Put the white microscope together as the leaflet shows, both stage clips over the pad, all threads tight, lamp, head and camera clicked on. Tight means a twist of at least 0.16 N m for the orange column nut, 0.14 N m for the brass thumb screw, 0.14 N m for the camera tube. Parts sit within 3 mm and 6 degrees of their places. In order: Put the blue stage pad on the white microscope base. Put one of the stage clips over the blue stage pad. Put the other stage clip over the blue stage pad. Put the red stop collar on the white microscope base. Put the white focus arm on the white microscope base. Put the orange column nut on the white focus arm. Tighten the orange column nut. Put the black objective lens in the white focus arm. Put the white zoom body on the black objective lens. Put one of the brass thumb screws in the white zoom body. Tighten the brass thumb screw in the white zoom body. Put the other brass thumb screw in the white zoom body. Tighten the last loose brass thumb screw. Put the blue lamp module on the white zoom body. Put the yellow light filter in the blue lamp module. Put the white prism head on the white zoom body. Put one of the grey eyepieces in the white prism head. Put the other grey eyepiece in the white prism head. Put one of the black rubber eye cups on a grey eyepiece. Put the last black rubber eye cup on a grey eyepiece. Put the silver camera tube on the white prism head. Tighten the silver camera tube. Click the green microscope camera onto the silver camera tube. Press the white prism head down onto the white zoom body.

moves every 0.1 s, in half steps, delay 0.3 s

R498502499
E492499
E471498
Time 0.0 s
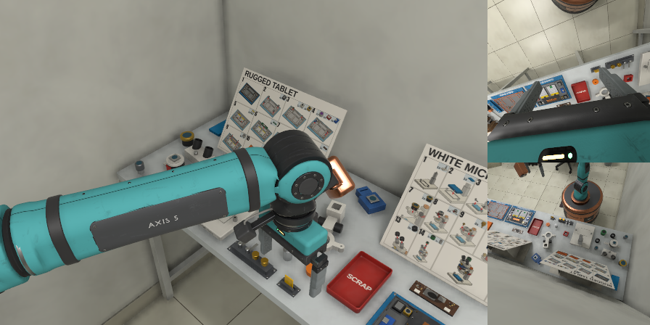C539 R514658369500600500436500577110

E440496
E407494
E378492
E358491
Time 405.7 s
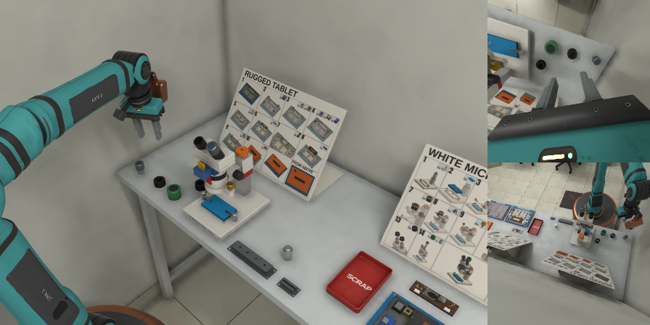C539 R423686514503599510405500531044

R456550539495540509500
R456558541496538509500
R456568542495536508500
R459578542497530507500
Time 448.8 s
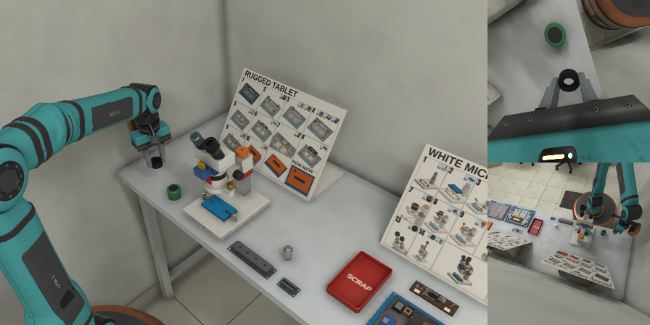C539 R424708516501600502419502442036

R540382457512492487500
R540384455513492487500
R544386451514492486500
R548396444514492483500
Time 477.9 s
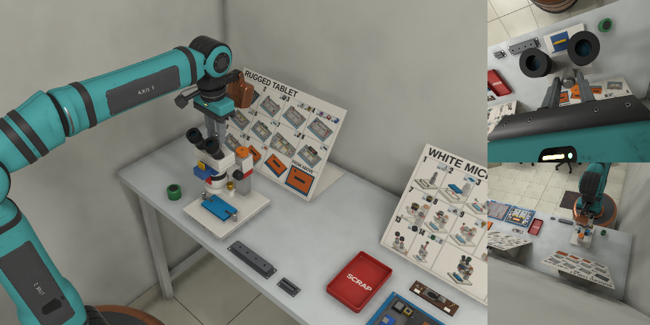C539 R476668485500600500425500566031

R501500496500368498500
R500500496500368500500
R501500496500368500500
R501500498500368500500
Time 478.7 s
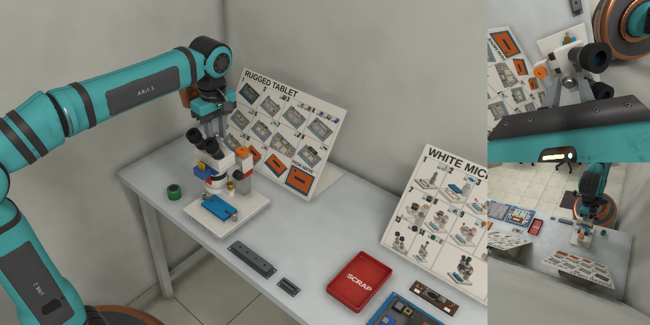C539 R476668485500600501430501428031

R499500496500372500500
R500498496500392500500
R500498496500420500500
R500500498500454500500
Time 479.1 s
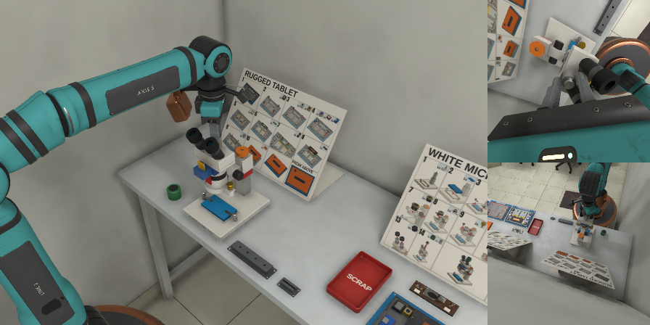C539 R476668485500600501509501400031

R501500498500478500500
R499500497
hold
hold
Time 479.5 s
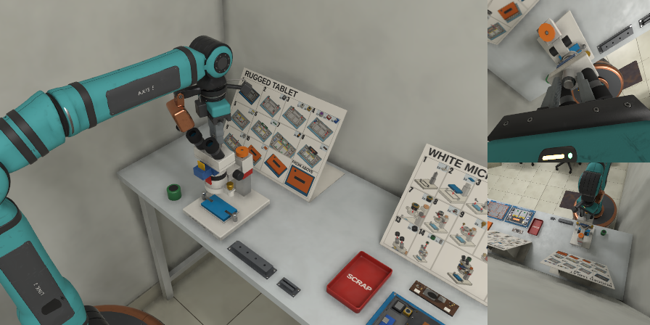C539 R476668485500600501542501409031

hold
R499500497500500500495
hold
R499500497500500500495
hold
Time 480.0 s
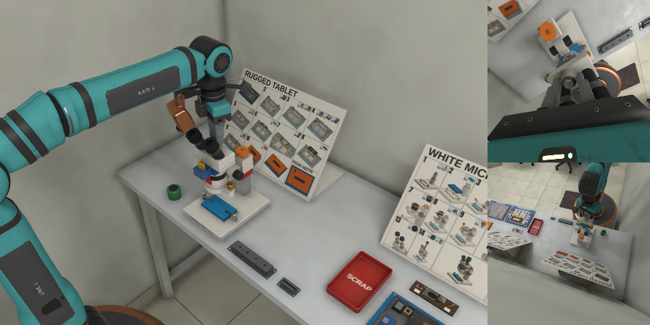C539 R475668485500600501544501410031

R501500498500500500495
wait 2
R502500496501516498500
R502500496500536500500
R500500496500566500500
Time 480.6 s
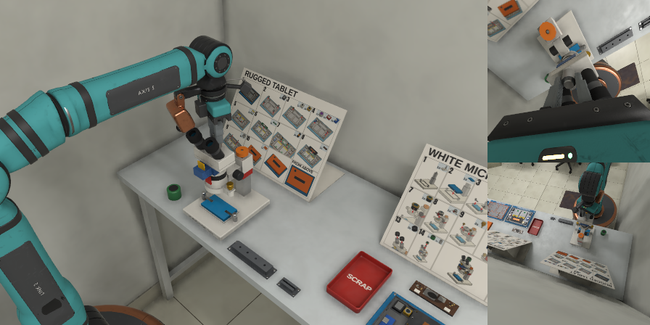C539 R475668485500600501544501410025

R501500496500592500500
R501500498500610500500
R500500498500618500500
R500500498500620500500
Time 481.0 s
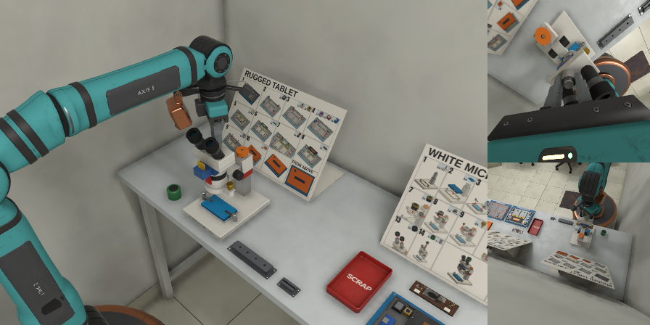C539 R476668485500600501514501401025

R499500496500620500500
R500500496501622502500
R501500497501622502500
R500500497501622502500
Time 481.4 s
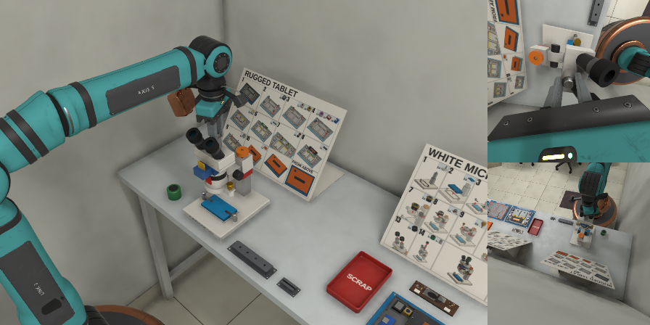C539 R476668485500600501449501414025

R500500497500620500500
R499498497500620500500
R501498498500620500500
R500498498502620500500
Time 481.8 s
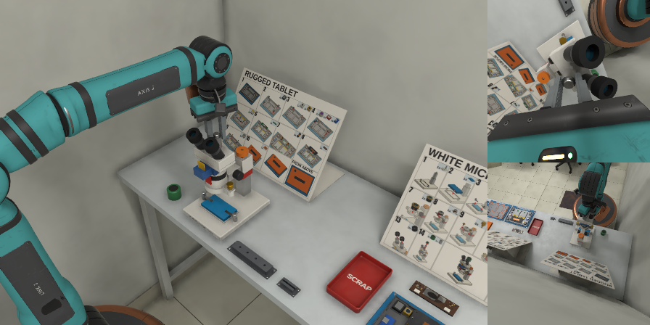C539 R476668485500600501408501460025

R500498498502620500500
R500498498502622500500
R501498497501622502500
R501498497501622502500
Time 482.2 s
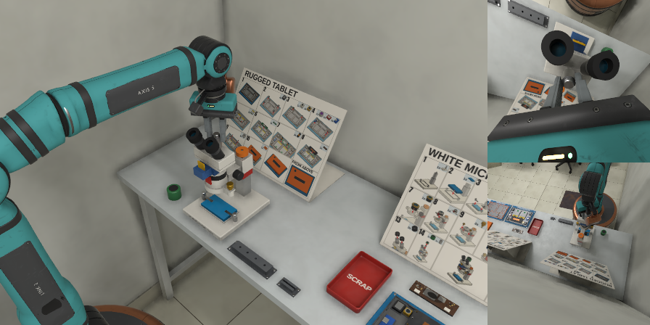C539 R476668485500600501407500536025

R500498497501620502500
R500498497500620500500
R499498497500620500500
R499498497500620500500
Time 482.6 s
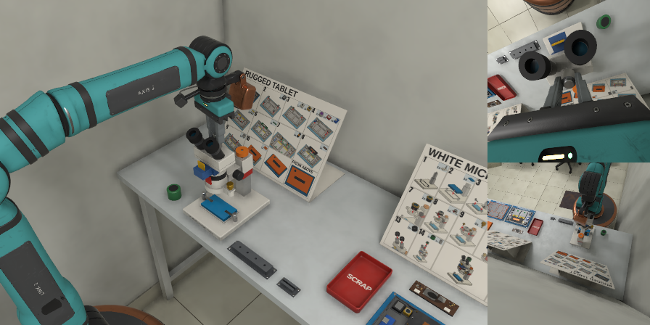C539 R476668485500600501444500583025

R500498498500622500500
R500498498500622502500
R500498498500622502500
R499498498501620502500
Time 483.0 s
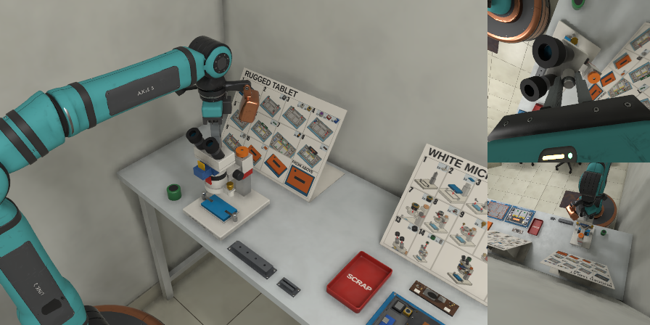C539 R476668484500600501510499599025

R501498497501620502500
R500498497501620502500
R500498497502618501500
R501498498502598501500
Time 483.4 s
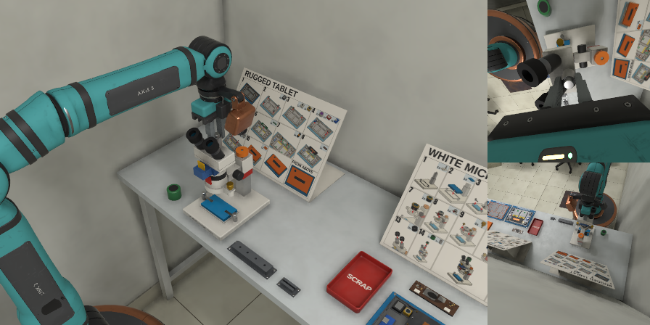C539 R476668484500600501578499563025

R501498498499572502500
R500498498500542502500
hold
hold
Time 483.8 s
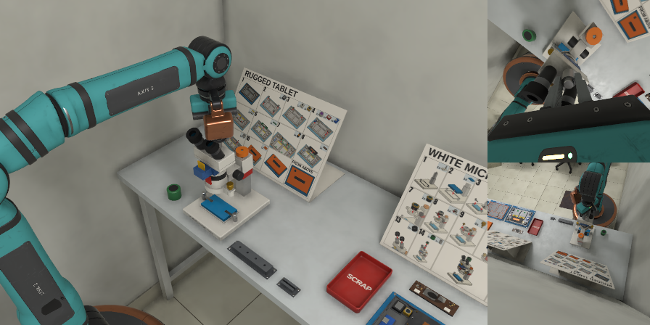C539 R476668485501600501600499509025

hold
hold
R500498498502500500514
R500498498502500500506
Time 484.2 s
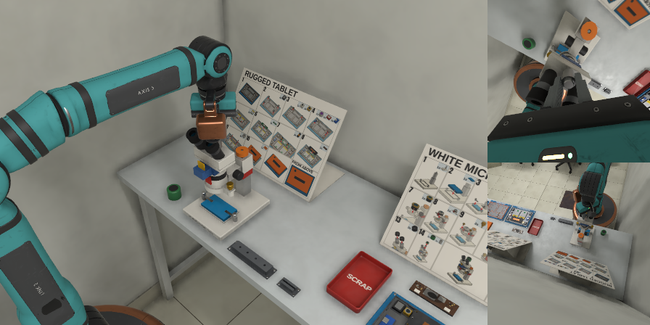C539 R476668485500600500600500500025

hold
hold
hold
hold
R500500496500482500500
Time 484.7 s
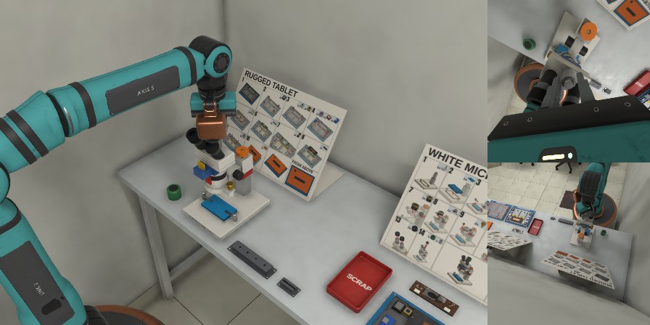C539 R476668485500600501600500500031

R500500496500462500500
R500500496500428500500
R500498498500400500500
R500498498498382498500
R499500497499374497500
